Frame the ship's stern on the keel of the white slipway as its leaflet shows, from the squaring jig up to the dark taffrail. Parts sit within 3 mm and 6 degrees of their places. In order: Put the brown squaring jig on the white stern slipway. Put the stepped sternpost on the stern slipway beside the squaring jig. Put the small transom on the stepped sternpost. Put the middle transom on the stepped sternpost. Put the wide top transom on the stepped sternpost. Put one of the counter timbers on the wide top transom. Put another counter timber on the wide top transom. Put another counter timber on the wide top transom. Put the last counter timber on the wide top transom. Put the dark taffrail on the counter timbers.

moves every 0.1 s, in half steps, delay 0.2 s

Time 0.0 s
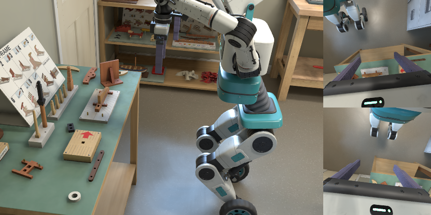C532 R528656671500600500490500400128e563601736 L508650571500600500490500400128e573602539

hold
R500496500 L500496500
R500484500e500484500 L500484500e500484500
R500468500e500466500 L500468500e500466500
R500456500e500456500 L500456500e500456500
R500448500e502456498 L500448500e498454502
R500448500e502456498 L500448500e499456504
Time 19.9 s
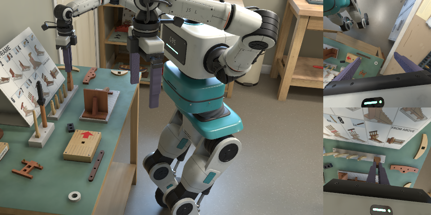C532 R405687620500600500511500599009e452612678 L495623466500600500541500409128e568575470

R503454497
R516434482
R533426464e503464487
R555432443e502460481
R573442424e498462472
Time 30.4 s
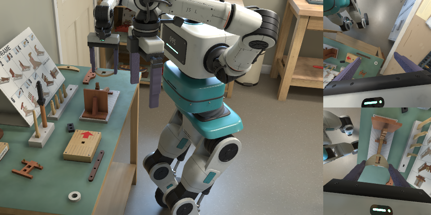C532 R447681607500600501400500507087e456615684 L495623466500600500541500409128e568574470

R487488425496504501500
R493512459
R496516484
hold
hold
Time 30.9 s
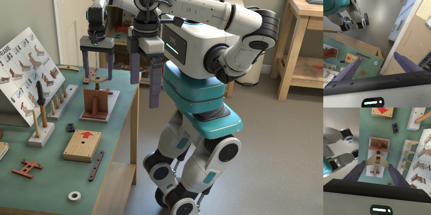C532 R444677586500600501401500511087e445608661 L495623465500600500541500409128e568574470

hold
R498504500
R498510500
R498512500
R500512502
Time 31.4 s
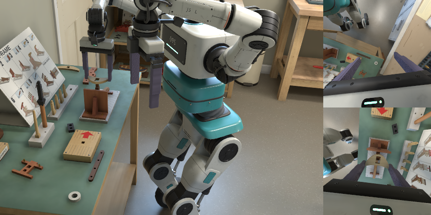C532 R444678586500600500401500511087e445609661 L495623466500600500541500409128e568575470

R500512502
R500512500
R500512498
R500512500
R500512500
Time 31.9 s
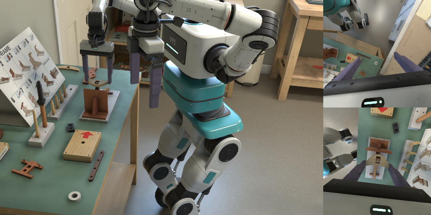C532 R444682586500600500401500511087e444611661 L495623466500600500541500409128e568575470

R500512500
R500510500
R500510500
R500512500
R500512500
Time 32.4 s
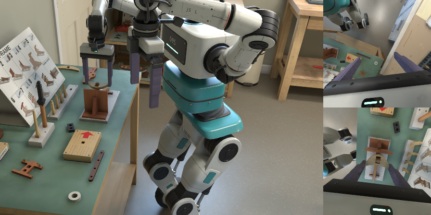C532 R444684586500600500401500511087e444612661 L495623466500600500541500409128e568575470

R500510500
R500510500e500498500
R500512500e500498498
R500512500
R502512500
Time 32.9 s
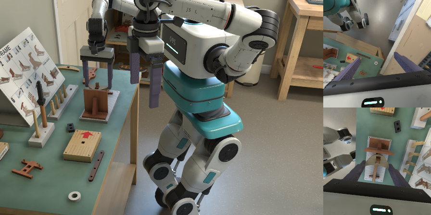C532 R444688586500600500401500511087e444613661 L495623466500600500541500409128e568574470

R500512500
R500512500
R500510500
R500510500
R500512500
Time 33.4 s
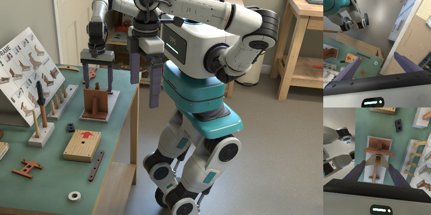C532 R444691586500600500401500511087e443614661 L495623466500600500541500409128e568574470

R500512500
R500512500
R500512500
R500512500
R500510500
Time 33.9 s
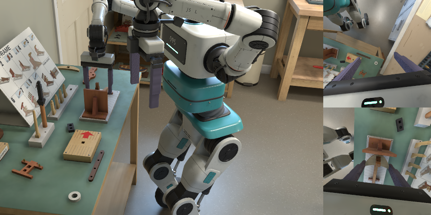C532 R444694586500600500401500511087e443615661 L495623466500600500541500409128e568574470

R500510500
R500508500
hold
hold
R500500500
hold
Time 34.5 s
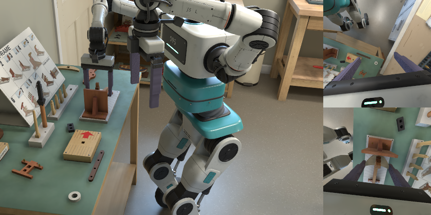C532 R444696586500600500401500511087e443616660 L495623466500600500541500409128e568574470

hold
hold
R500500500500500500517
hold
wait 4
R500496500
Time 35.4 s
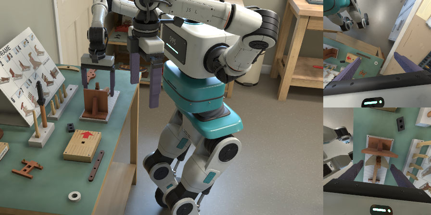C532 R444696586500600500401500511104e443616660 L495623466500600500541500409128e568574470

R500476500
R495456507500504500500
R484448530500518500500
R472454558500534500493
R456478586500548500500
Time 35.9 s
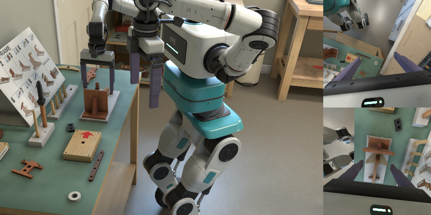C532 R443690588500600500401500514104e444615661 L495623465500600500541500409128e568574470

R446504606500558500485
R443518613502564500500e549522583
R443522613502566500490e551520573
R443522613502564500500
R443522613500564500492
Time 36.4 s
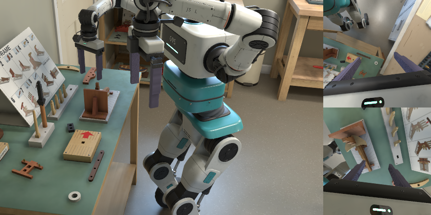C532 R428688616500600500424500565080e457618686 L495623466500600500541500409128e568574470

R443522613500564502500
R443522613502564502490
R441520614502564500500
R441520614502564500492
R443522613502564502500
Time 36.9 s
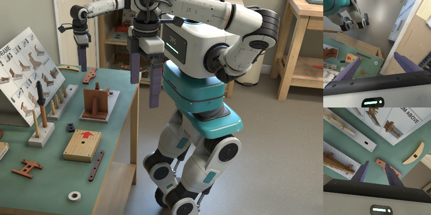C532 R413694647501600499476501597062e469625698 L495623466500600500541500409128e568574470

R445520609502562502494
R449520600502556502500
R455520582502548502500
R471526552500530502500
R486528522500512502500
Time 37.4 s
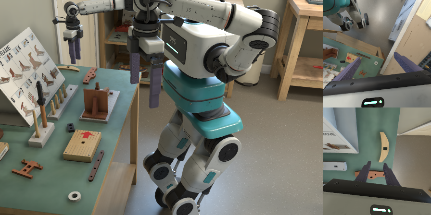C532 R400699674501600499527500596048e471626699 L495623466500600500541500409128e568574470

R495516505
R498504498502500502500
hold
hold
R500518500
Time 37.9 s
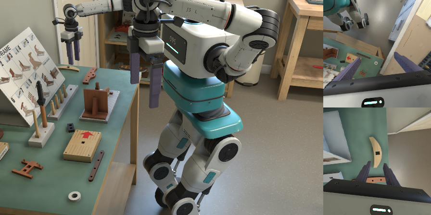C532 R398704679500600500536500593048e469627698 L495623466500600500541500409128e568574470

R500538502e495498497 Le500502500
R500544502
R498538498
R500532500
R500522500500500500460
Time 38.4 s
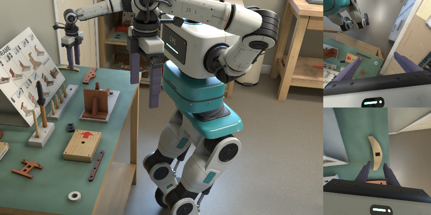C532 R397711679500600500536500593048e468627698 L495623466500600500541500409128e568574470

R502510500500502500460
R500502500500500502460
hold
R500500500498500500461
hold
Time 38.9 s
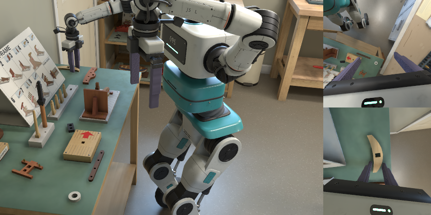C532 R398715679500600501536500593029e468628697 L495623466500600500541500409128e568574470

R500496500
R500478500
R501452496500498500500
R505426487500488500500
R509406475502476500500
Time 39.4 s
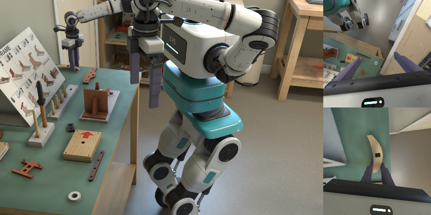C532 R398710678499600499536501593028e469627698 L495623466500600500541500409128e568574470

R514394462502464498500
R520390450500454498500
R522394442500446498500
R525408437500442498500
R526436435502438498500e487476487
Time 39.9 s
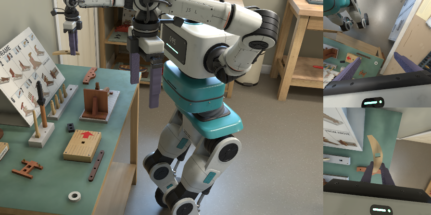C532 R401685669499600500506500600028e471625699 L495623466500600500541500409128e568574470

R526464433502436498500
R524484433500436498500
R524496433498436498500
R526500433498438500500
R526500433500438500500
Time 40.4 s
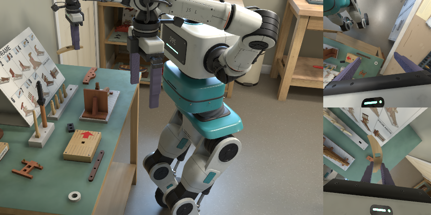C532 R408672651500600501449499586028e467620696 L495623466500600500541500409128e568575470

R526500433500438500500
R526502433498436498500
R524500433498436498500
R524500433500438500500
R526500433500438500500e477482472
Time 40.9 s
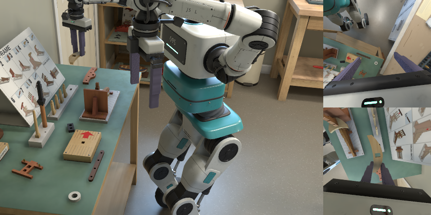C532 R415673633500600500409500541027e462618691 L495623466500600500541500409128e568575470

R526500433500438500500
R524498433498438498500
R524500433500436498500
R524500433500436500500
R526500433498438500500
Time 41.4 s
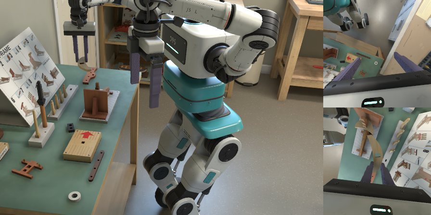C532 R422672615500600500401500483027e455614683 L495623466500600500541500409128e568574470

R526500433498438500500e478484456
R526500433500438500500
R524500433500438500500
R524500435500438498500
R522502442498444498500
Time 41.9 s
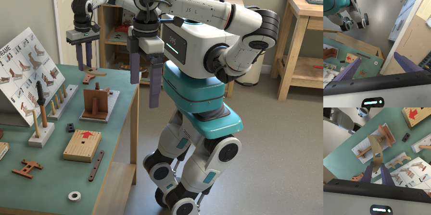C532 R429672596499600501428500430028e448611670 L495623466500600500541500409128e568574470

R520508450498452500500
R511518469500470500500
R505526485500486500500
R501520496
hold
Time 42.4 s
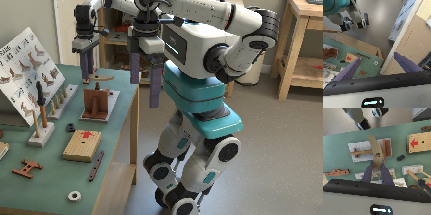C532 R433675584500600501463500407028e443611658 L495623465500600500541500409128e568574470

hold
R500500500
R500502500
R500506500
R500508500500498498500
R500510500
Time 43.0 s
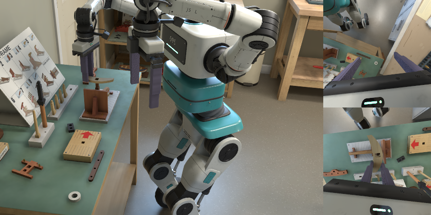C532 R433677583500600500464500407028e443612658 L495623466500600500541500409128e568574470

R500510500
R500510500
R500510500
R500512500
R500512500
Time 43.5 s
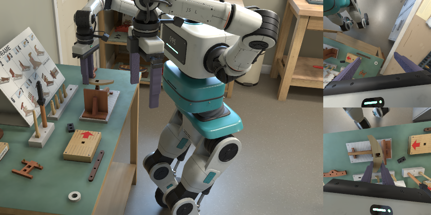C532 R434680583501600500465500406028e443613658 L495623466500600500541500409128e568574470

R500512500
R500510500
R500510500
R500510500
R500512500
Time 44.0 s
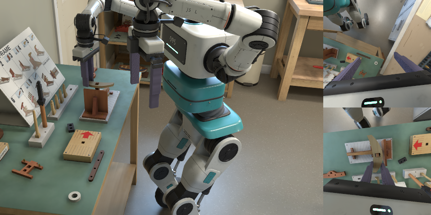C532 R434683583501600500465500406028e442615658 L495623466500600500541500409128e568574470

R500512500
R500510500e500498502
R500510500e500498502
R500510500
R500512500
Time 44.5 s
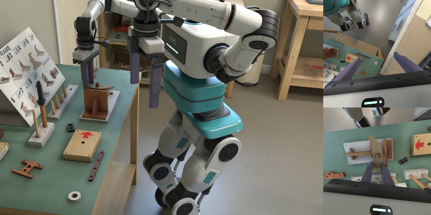C532 R433686583501600500465500406028e442616658 L495623466500600500541500409128e568574470

R500510500
R500510500
R500510500
R500510500
R500506500
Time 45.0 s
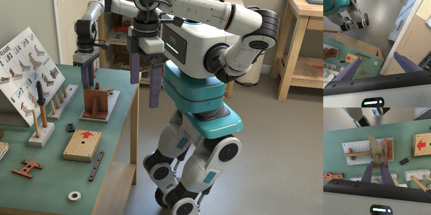C532 R434689583501600500465500406028e442617658 L495623466500600500541500409128e568574470

hold
hold
R500504500500500500510
R500504500500500500507
hold
hold
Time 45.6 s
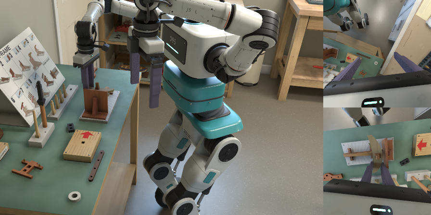C532 R433690583501600499465500406027e442617658 L495623466500600500541500409128e568574470

R502488500
R502464500
R499440504500502502500
R497424515500506500500
R493442543500520500506
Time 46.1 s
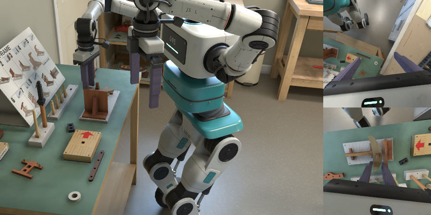C532 R434685583500600500465500406035e442616658 L495623466500600500541500409128e568574470

R486488583502540500500e528498572
R482524611502552500511e540518594
R480538619500556500500e551528601
R480542621500558500510
R482540619502558500500
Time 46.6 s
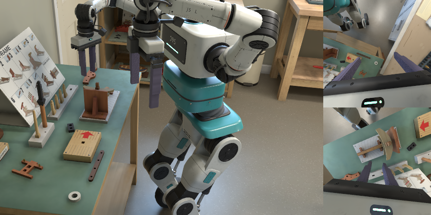C532 R430679603500600499437500422046e449614673 L495623466500600500541500409128e568574470

R482542619502556500505
R480542619502556500500
R480542621502558500505
R480542619502558500500
R482540613502554500504
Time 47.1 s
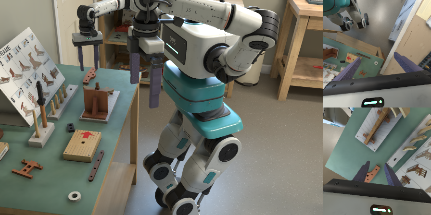C532 R425691636500600499406500466061e466624696 L495623466500600500541500409128e568575470

R484538600502548500500
R488536574500534502500
R495534540500518502500
R497524515502508502500
R498512502
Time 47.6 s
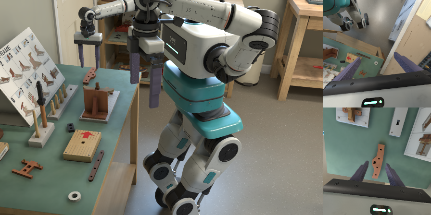C532 R421702661500600499400500508065e481629706 L495623466500600500541500409128e568574470

hold
R500500500
hold
R500508500
R502526502
R502540502
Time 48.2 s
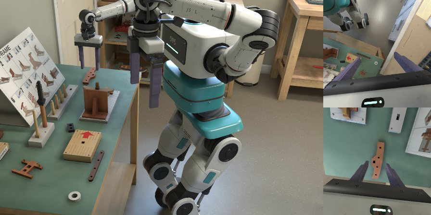C532 R421704662500600500401500510065e482629706 L495623466500600500541500409128e568574470

R500542500
R498534498
R500526500
R500514500500500500460
R500506500500500500460
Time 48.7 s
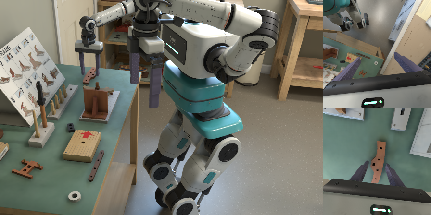C532 R421714662500600500401500510065e480629705 L495623466500600500541500409128e568574470

R500500500500500500460
hold
R500500500498500500460
R500500500498500500490
R500488500500500500490
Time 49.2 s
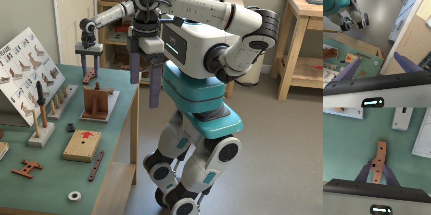C532 R421715662500600500401500510047e480629705 L495623466500600500541500409128e568574470

R502466498500498500490
R505444478500488500500
R513434450500474500500
R519434420502458500500
R526440398502446498500
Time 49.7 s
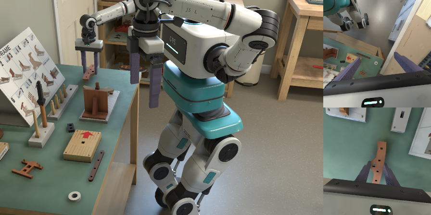C532 R422706659500600500400500504047e480629705 L495623466500600500541500409128e568574470

R530446387500440498500e440476462 Le502500500
R531448384500438498500
R529446385498438500500
R531450384498440498500
R529448383498440498500e434460425
